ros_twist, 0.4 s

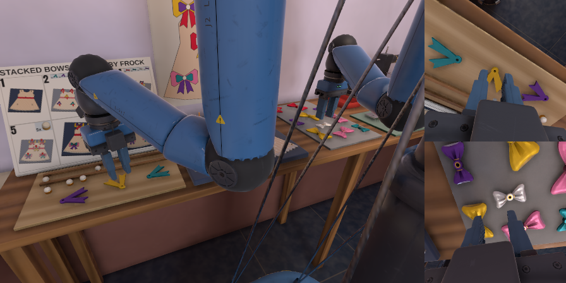R 360 -333 61, 0 0 -100, 0 -100 0, 37. L 307 369 60, 0 -1 -100, -33 94 -1, 24. Base. Camera -182 334 389, 80 -33 -50, -39 -92 -1

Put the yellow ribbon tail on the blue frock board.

right_twist: {linear: {x: 0.000, y: 0.000, z: 0.000}, angular: {x: 0.00, y: 0.00, z: 0.00}}
right_gripper: {position: 0.037}
left_twist: {linear: {x: 0.000, y: 0.000, z: -0.024}, angular: {x: 0.00, y: 0.00, z: 0.01}}
left_gripper: {position: 0.024}
cmd_vel: {linear: {x: 0.000, y: 0.000}, angular: {z: 0.000}}
